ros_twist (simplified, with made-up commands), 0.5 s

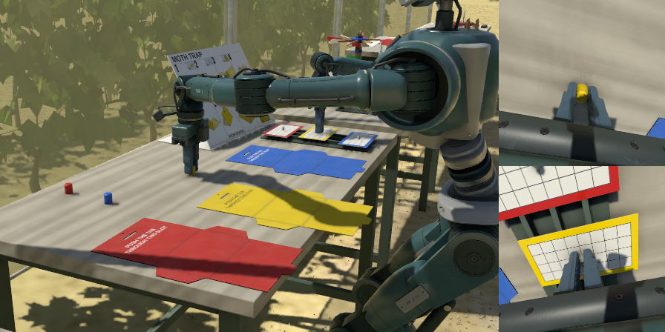R 417 -349 31, -2 0 -100, 1 -100 0, 8. L 594 154 18, 0 -1 -100, 1 -100 1, 17. Base. Camera -157 1468 503, 39 -87 -30, -91 -41 2

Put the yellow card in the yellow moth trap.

right_twist: {linear: {x: 0.005, y: 0.040, z: 0.093}, angular: {x: 0.00, y: 0.00, z: -0.09}}
right_gripper: {position: 0.000}
left_twist: {linear: {x: -0.007, y: -0.005, z: 0.059}, angular: {x: 0.00, y: 0.00, z: -0.03}}
left_gripper: {position: 0.000}
cmd_vel: {linear: {x: 0.000, y: 0.000}, angular: {z: 0.000}}
